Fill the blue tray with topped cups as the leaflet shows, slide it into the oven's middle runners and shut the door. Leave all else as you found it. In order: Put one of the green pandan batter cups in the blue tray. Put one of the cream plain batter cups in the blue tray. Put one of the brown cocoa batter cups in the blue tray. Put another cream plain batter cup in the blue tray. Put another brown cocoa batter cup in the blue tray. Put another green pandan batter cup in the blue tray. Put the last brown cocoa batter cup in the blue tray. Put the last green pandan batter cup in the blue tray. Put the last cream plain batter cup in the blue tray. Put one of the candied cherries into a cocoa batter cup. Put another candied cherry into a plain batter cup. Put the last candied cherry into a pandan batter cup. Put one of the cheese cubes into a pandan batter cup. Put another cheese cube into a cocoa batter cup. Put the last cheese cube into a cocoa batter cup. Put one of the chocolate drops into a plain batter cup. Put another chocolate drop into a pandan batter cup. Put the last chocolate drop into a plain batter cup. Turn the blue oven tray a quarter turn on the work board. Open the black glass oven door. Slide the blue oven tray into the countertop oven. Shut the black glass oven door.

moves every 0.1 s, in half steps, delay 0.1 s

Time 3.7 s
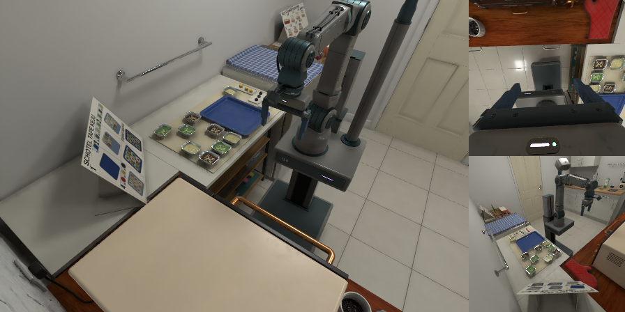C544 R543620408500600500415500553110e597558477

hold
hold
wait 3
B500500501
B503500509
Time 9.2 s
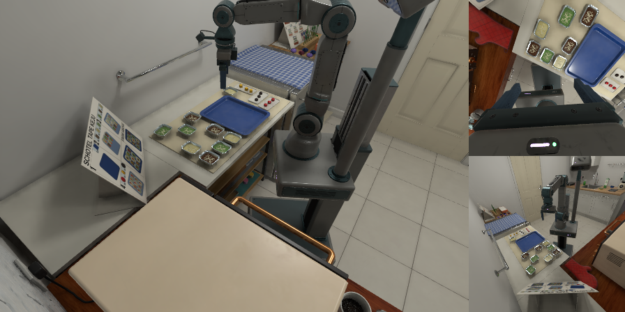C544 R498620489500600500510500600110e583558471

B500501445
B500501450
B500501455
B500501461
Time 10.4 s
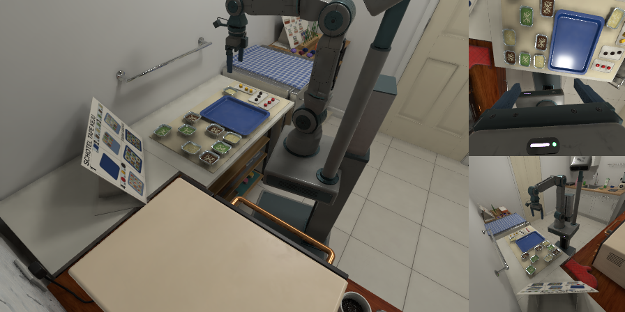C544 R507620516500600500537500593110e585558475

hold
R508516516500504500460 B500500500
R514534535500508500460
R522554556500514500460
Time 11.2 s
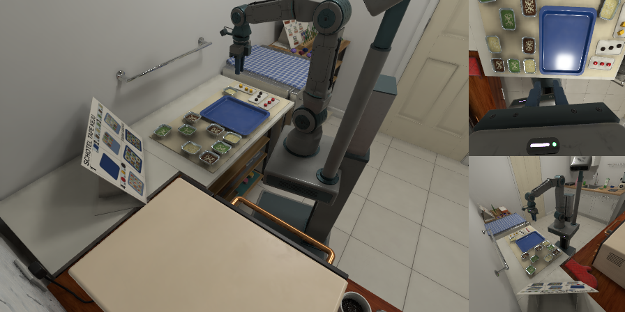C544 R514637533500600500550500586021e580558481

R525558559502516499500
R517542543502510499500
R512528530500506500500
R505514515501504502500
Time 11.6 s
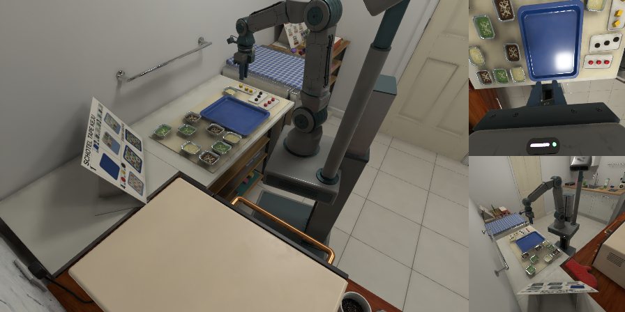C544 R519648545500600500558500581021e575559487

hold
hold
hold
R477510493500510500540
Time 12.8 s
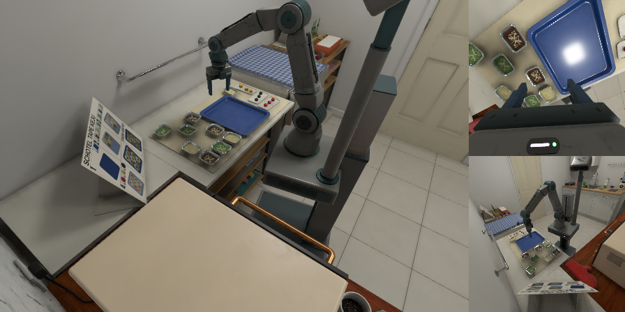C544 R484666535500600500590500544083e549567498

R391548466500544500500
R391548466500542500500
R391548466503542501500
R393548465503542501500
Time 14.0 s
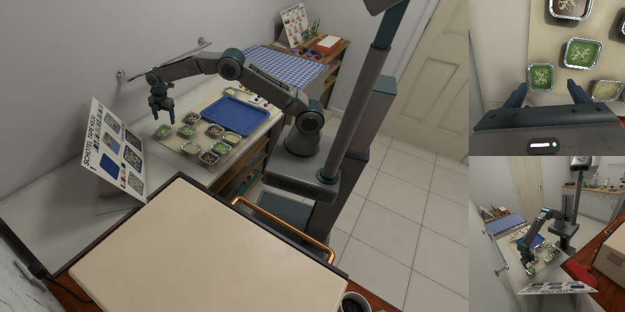C544 R421693514501600500592499460083e501611492

hold
R500498500501500502500
hold
hold
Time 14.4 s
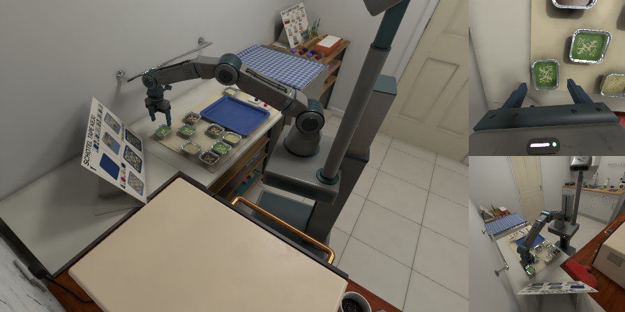C544 R419694514500600500591500458083e501612492

R499526504500502500500
R501552508500506500500
R501560508
R501550504
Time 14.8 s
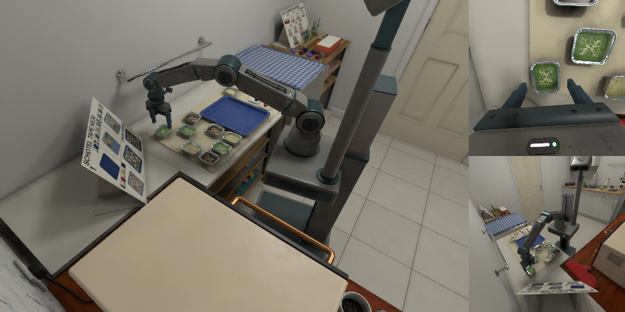C544 R419701515500600500589500455083e499616493

R500534500
R500520500
R500506500
hold
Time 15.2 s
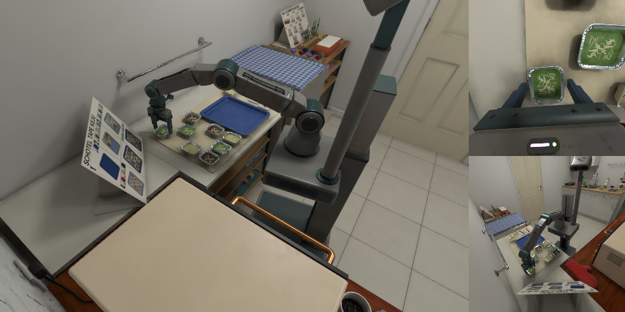C544 R419708515500600500589500455083e498618493

hold
R500500500500500500484
hold
hold
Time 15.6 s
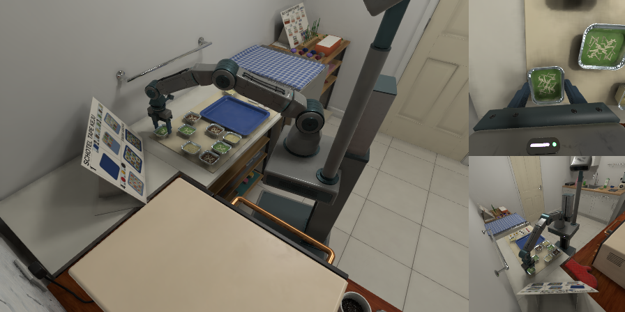C544 R419708515500600500589500455069e498618493

R500500500500500500497
R500500500500500500497
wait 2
R500474500
R505446502500498500500
R524432519500486500500
R549440538500474500500
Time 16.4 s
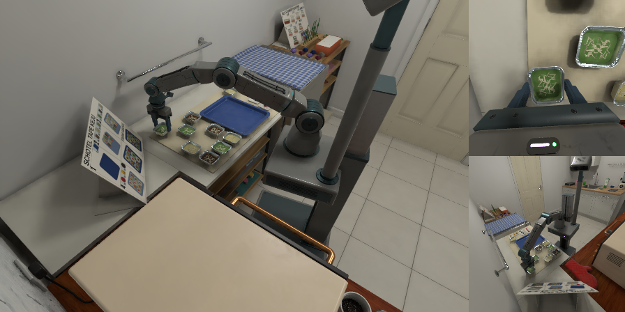C544 R420700515500600500590500457069e501612493

R576464560498458501500e554422540
R598488574497446499500e561428555
R607502582499442498500
R609504581500442500500
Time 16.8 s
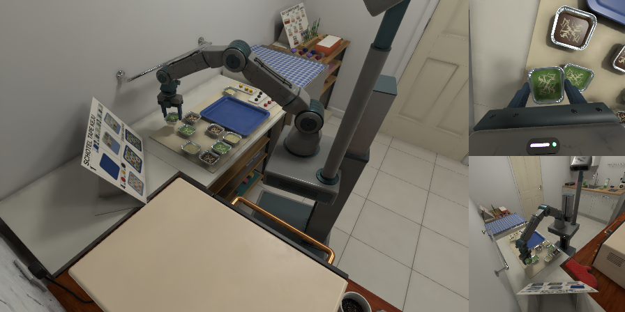C544 R437695529500600500599500489069e513597503

R609504581500440500500
R609502583499440498500
R607504582499440498500
R606504580499440498500
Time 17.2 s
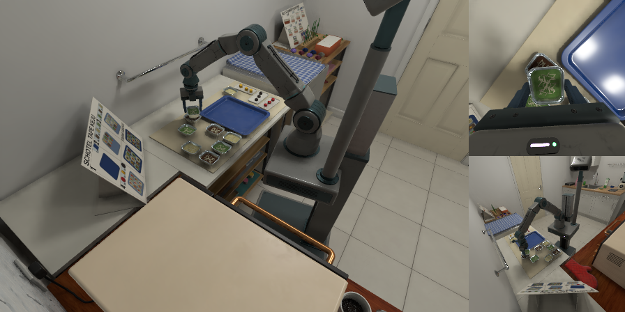C544 R460695546499600500594500533069e527588515

R603502578499442498500
R600502573499446498500
R586502565500452500500
R572504554498460501500
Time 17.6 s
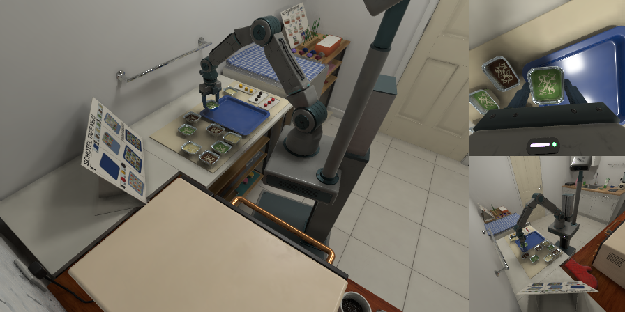C544 R482696563500600500573500569069e540584524

R552502539500470500500
R534500526499480498500
R517500513
R506500504500498500500
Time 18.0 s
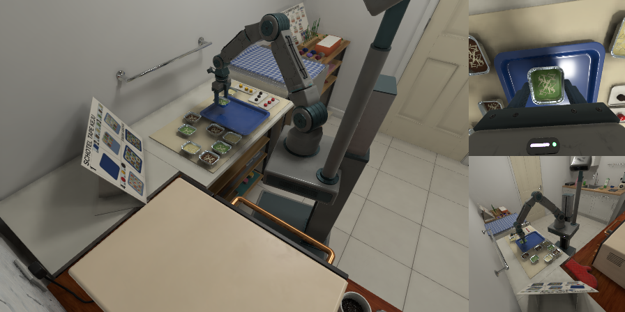C544 R492697571500600499557501582069e546584528

hold
hold
R500520500502500499500
R500538500
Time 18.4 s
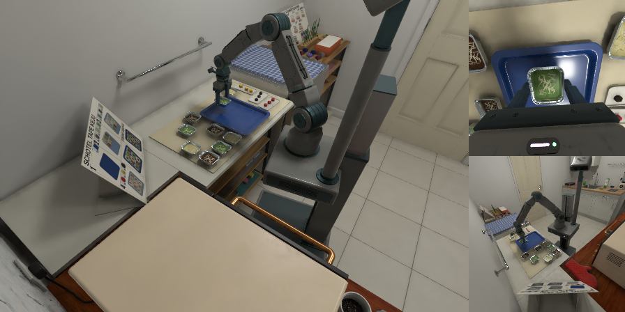C544 R492697571500600500557500582069e545584529

R499542498
R500534500
R500524500
R500516500
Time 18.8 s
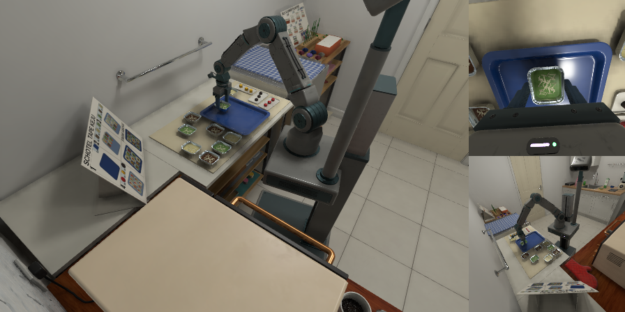C544 R492705571500600500557500582069e543587531

R500508500
R500504500500500500504
hold
hold
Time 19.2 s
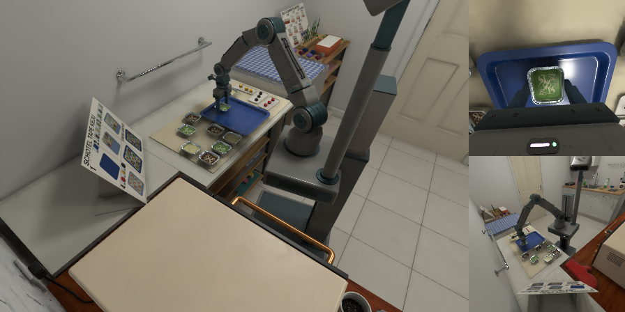C544 R492707571500600500557500582073e542588531

hold
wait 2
R500474500e514488497
R498446494500500500510
R491426474
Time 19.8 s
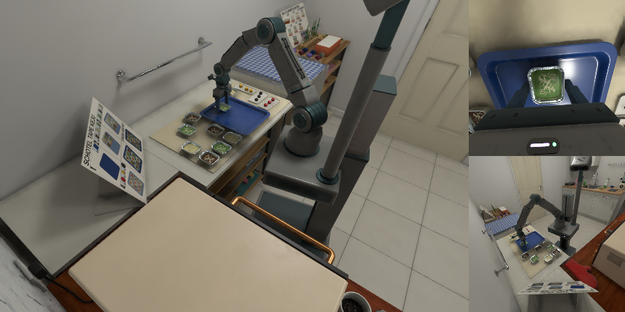C544 R492703571500600500557500582074e545585530

R478426444
R465454411500498500500
R457486388
R453502377
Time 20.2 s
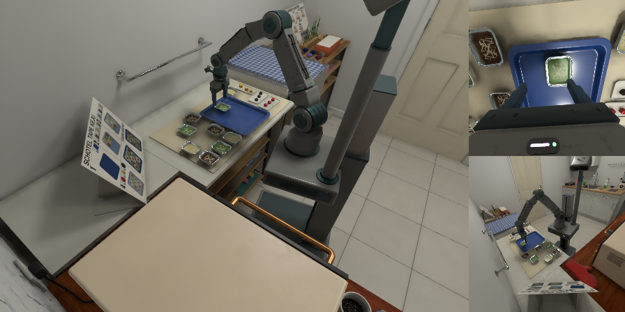C544 R485692553500600501557500582083e544578518

R453504377
R453504377500498500500
R453504377
R453502377
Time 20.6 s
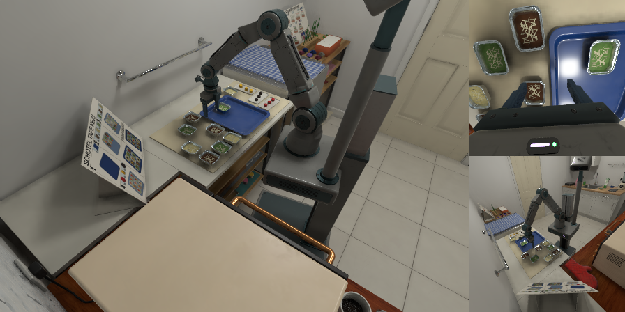C544 R475692526500600501556499583083e538576507

R453502377498498501500
R453504377e468508458
R454504378e468510458
R459504389500498500500e468512458
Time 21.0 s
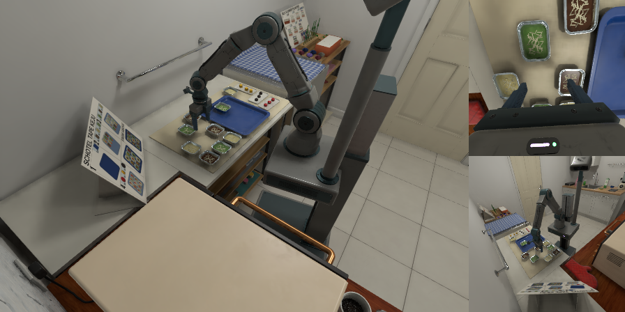C544 R467693503500600500555500583083e532577497

R464504402
R472502425
R480500450
R491500475
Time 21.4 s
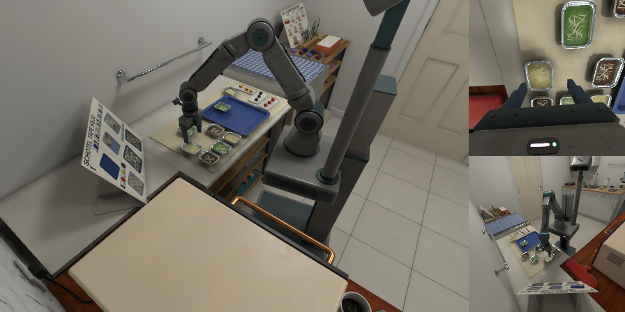C544 R460694484500600500555500584083e527579490

R495500493
hold
R500500500
R500504500
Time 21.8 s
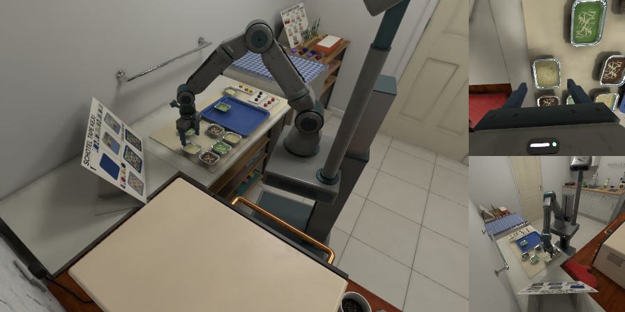C544 R459694482500600500555500584083e526579489

R499526503500498500500
R496550508
R496558506
R497552503
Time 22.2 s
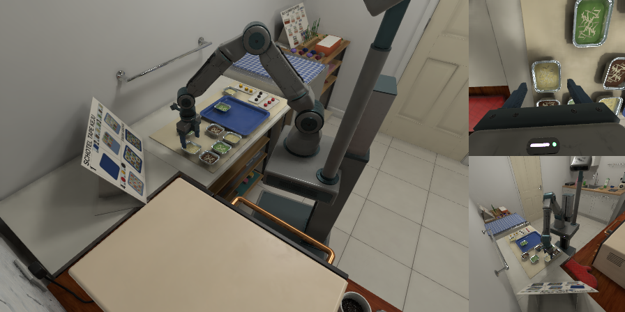C544 R458701483500600500554500584083e522583490

R500534500
R500520500
hold
hold
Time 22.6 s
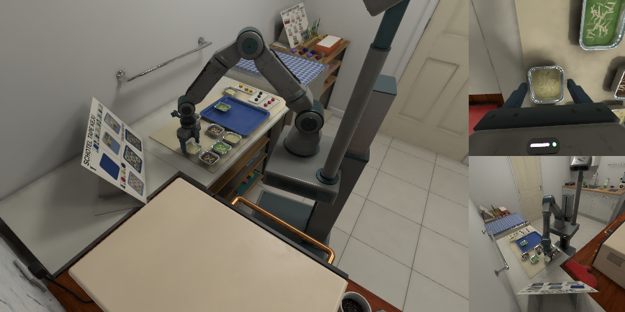C544 R458707483500600500554500584083e519586490

R500500500500500500484
hold
hold
R500500500500500500497
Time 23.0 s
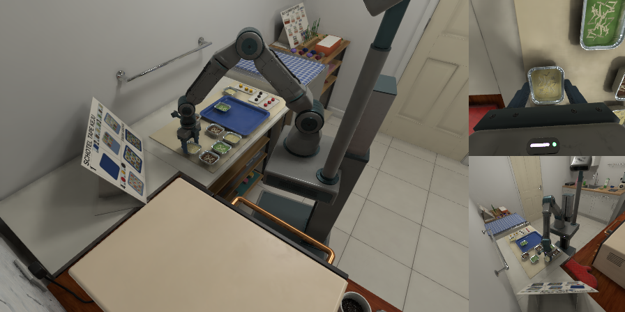C544 R458707483500600500554500584069e519586490

R500500500500500500497
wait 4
R500476500
R501452504
R509434526
R517436555
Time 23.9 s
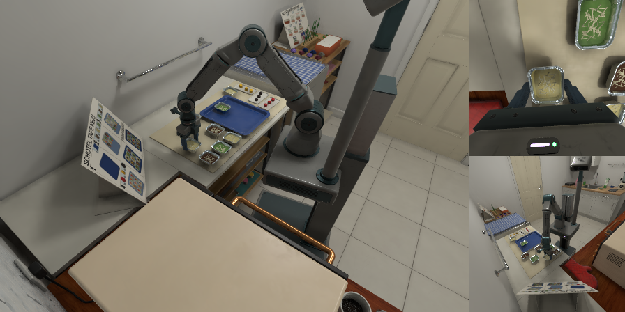C544 R459699485500600500554500584069e524582491

R526460588
R533490607498502501500
R536504615
R536504617499502498500
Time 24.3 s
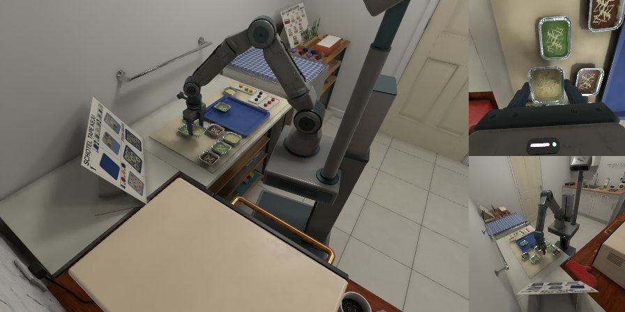C544 R465694506499600499555501584069e531578500

R536504617
R536506617502502499500e524506557
R536504617e524508557
R536504615500502500500e520510552
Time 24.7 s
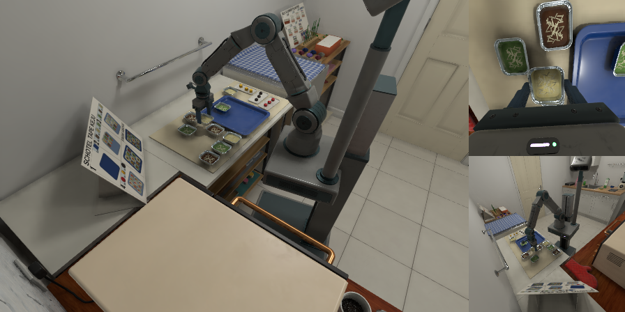C544 R473695531500600500556500583069e536579512

R533504601e518512545
R528504586500502500500
R520502565
R513500544
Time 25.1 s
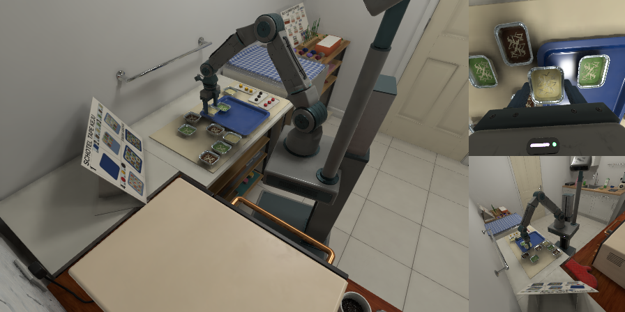C544 R478696550500600499557501582069e539582520

R508500523
hold
hold
hold
R502520499500502500500
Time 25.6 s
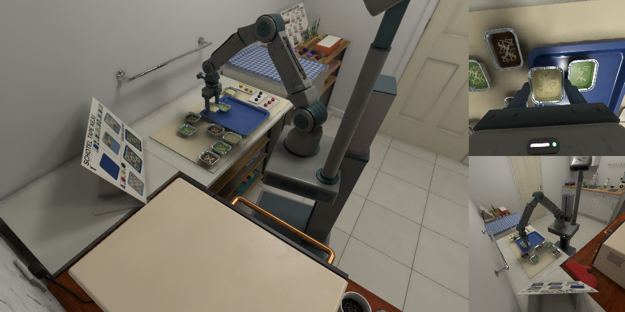C544 R479696553500600500557500582069e540582521

R504540499
R503544501
R501534502
R503524501
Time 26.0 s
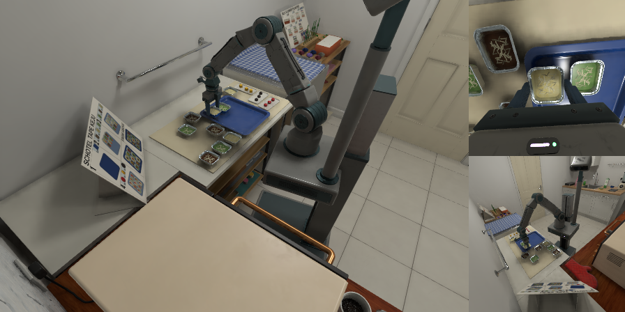C544 R480704553500600499557500582069e537586524

R503516503
R503508503
R501504502502500499504
hold
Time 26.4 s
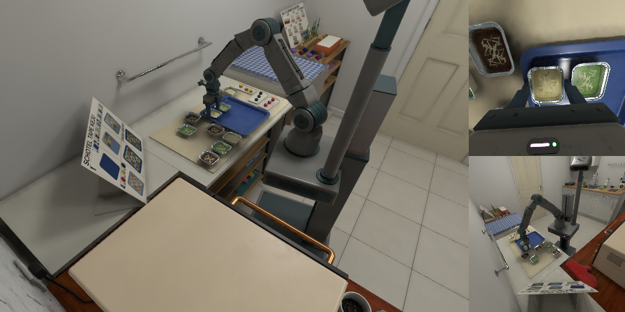C544 R480707554500600500557500582073e536587524

R499500498500500500500
hold
R503500501502500499500
R500494500512500492500
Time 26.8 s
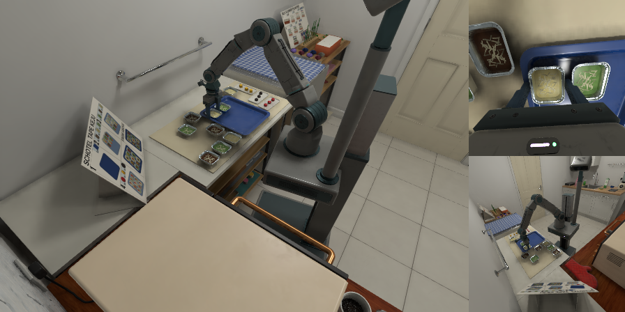C544 R480707554500600500557500582073e536587524

R500488500522500484500
R504490505519500487500
R511496513
R512500515
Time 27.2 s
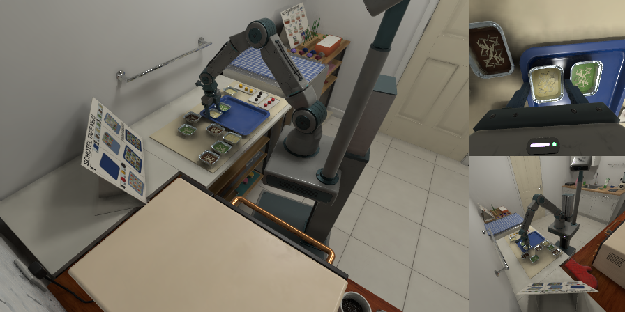C544 R481705555508599512557486581073e531586518

hold
hold
hold
hold
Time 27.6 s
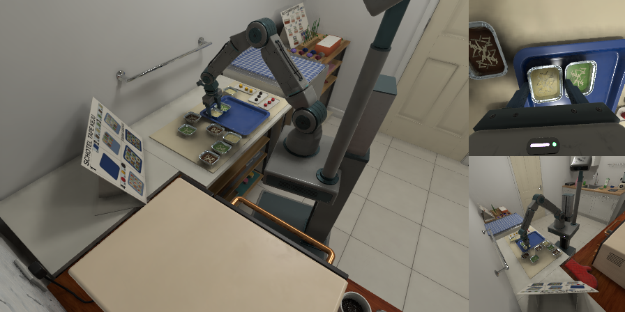C544 R482705556508599512557486581073e532586518

R500478500
R495454498498500501510
R476436491497500503500
R452436483495498504500
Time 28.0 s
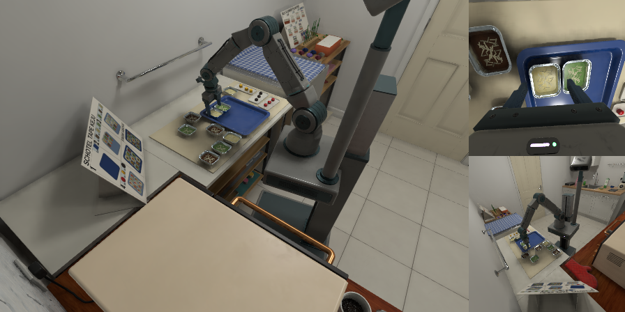C544 R480697555507599510557487581083e534583516

R421460473491494505500
R401492465487494506500
R403510466489494506500
R420510471492496507500
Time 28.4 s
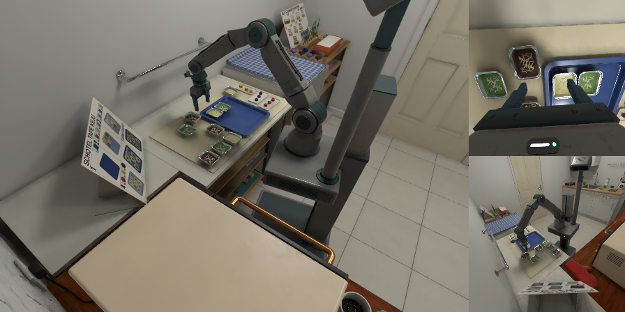C544 R461693548503600503554495584083e528588517

R442504478494496506500
R461504486495498504500
R481502494
hold
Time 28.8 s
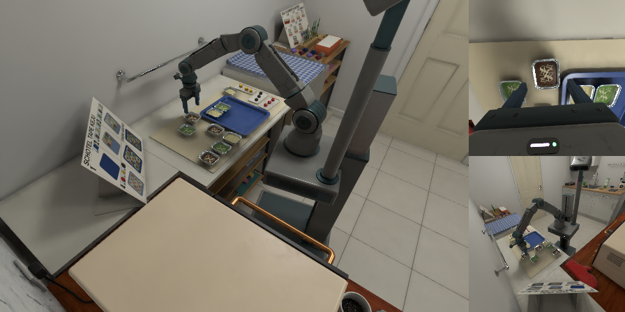C544 R452694545500600500553500585083e524593518

R500500500
hold
hold
hold
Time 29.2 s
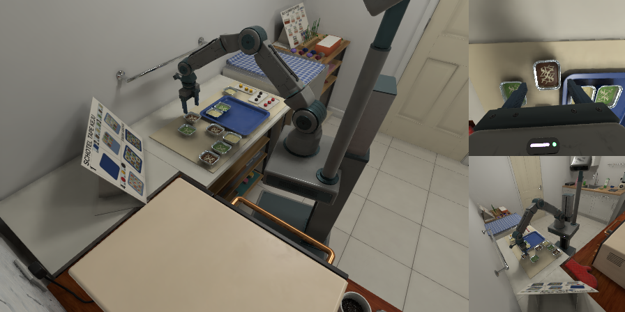C544 R452694545500600500553500585083e524593518

R497526499500498500500
R496552499
R496560499500498500500
R498550501
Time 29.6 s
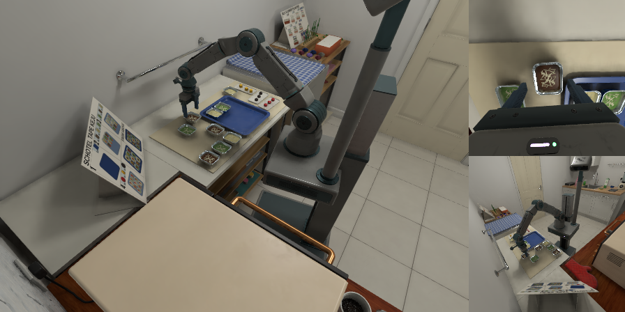C544 R451702545500600500552500586083e521597519

R500534500
R500520500
hold
R502502499
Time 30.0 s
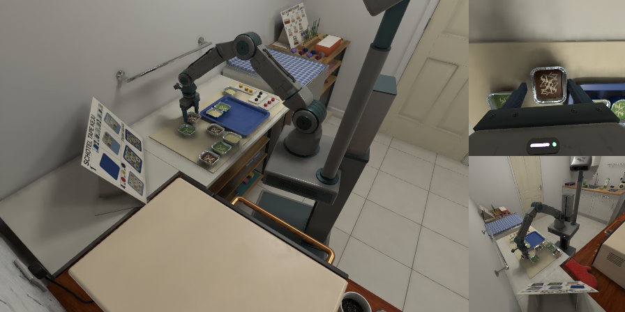C544 R451707545500600500552500586083e519600520

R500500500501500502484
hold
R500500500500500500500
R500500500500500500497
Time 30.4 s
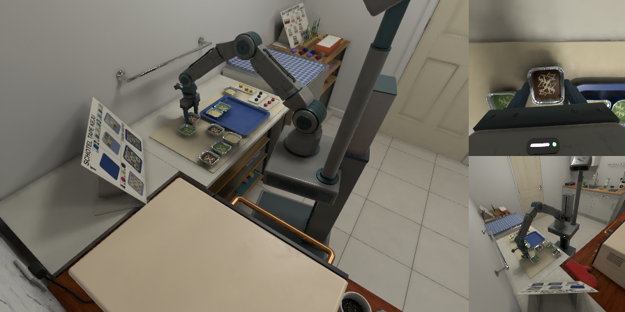C544 R451707545499600500552500586069e519599520

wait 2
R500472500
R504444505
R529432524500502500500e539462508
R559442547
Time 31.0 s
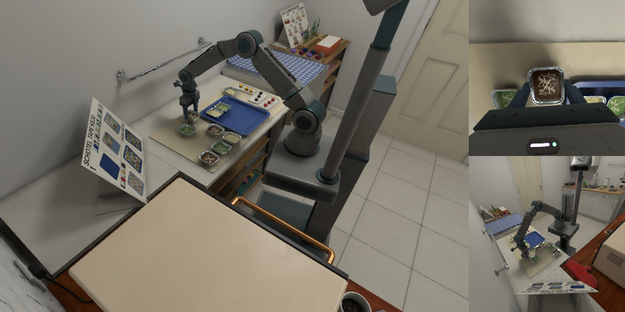C544 R452700545499600500552500586069e524594519

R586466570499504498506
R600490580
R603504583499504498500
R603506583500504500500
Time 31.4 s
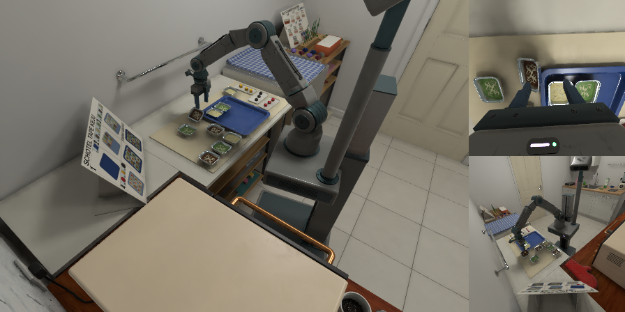C544 R471694561500600500554500584066e536588526

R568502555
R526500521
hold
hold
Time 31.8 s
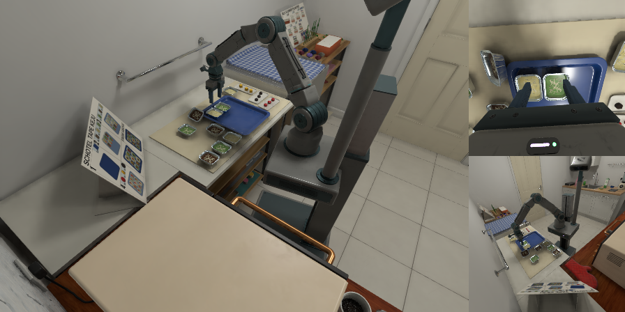C544 R482695570499600500555500584066e541586528

hold
R485492488505502496515
R469484473512504492500
R450474454519508487500
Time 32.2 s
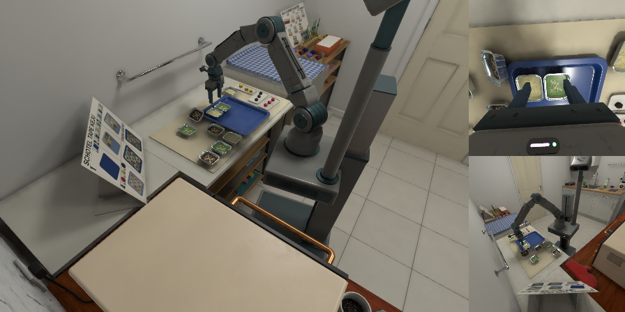C544 R480694568501600503556497583081e538586525

R440472443522510484500
R435480440527508480500
R435492440528506478500
R438506443531504474500
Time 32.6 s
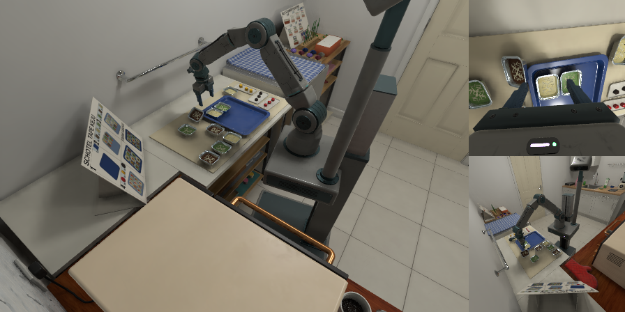C544 R468689556515597519559476577081e524588510

R441516446531502474500
R450520454528500478500
R460518463523500481500
R472514474517500488500
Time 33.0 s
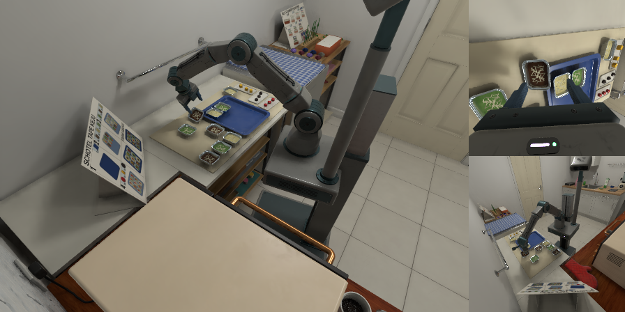C544 R456692546532587539553450568081e509600498

R481510481512500492500
hold
hold
R501500502
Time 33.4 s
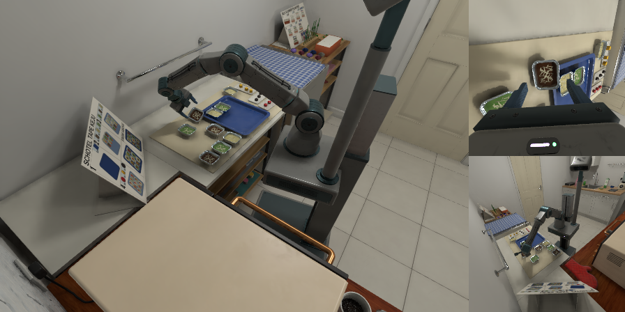C544 R453694542536582545551443564081e506604495

hold
R501504502
R508522512
R517542524
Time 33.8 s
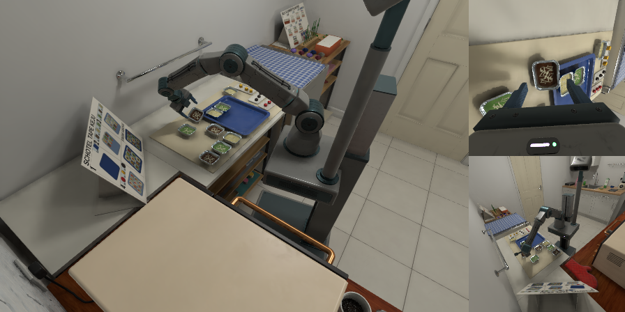C544 R453696543536582544551443564081e505605496

R520548527
R519542523
R512528515500498500500
R507516508
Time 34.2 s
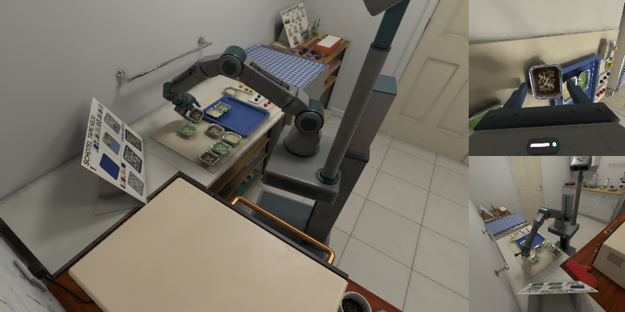C544 R457704548536582544551443564081e504608498

R503506503
hold
hold
R500500500500500500486
